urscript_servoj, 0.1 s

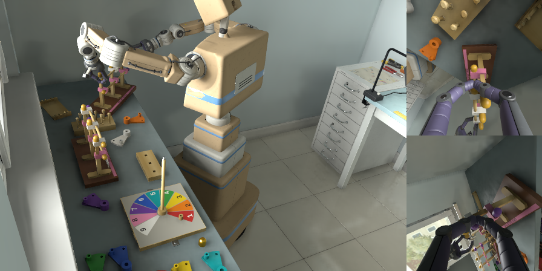R joints 91 19 -100 81 -11 1 -71, 562 65 181, 40 83 -38, -47 -17 -87, 0, tips 0 -2 144, 0 7 146. L joints 128 53 -121 84 -69 35 -35, 462 357 186, 13 -38 -91, 94 34 0, 0, tips 0 5 143, 0 -5 145. Torso joints 379. Base. Camera -777 1424 1051, 42 -70 -58, -82 -57 9
servoj([1.5809, 0.3301, -1.7530, 1.4110, -0.1844, 0.0226, -1.2473]) # right
rq_move(255) # right
set_thumb([0.000, -0.002, 0.144]) # right
set_index([0.000, 0.007, 0.146]) # right
servoj([2.2302, 0.9245, -2.1115, 1.4716, -1.1985, 0.6158, -0.6030]) # left
rq_move(255) # left
set_thumb([0.000, 0.005, 0.143]) # left
set_index([0.000, -0.005, 0.145]) # left
set_torso([0.379])
set_base([0.000, 0.000, 0.0000])

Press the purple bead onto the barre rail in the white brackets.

servoj([1.5763, 0.3218, -1.7523, 1.4138, -0.1799, 0.0279, -1.2492]) # right
set_thumb([0.000, 0.027, 0.122]) # right
set_index([0.000, -0.036, 0.110]) # right
servoj([2.2287, 0.9255, -2.1049, 1.4792, -1.1891, 0.6156, -0.5969]) # left
set_thumb([0.000, 0.007, 0.146]) # left
set_index([0.000, -0.005, 0.147]) # left
set_base([0.000, 0.000, 0.0003])
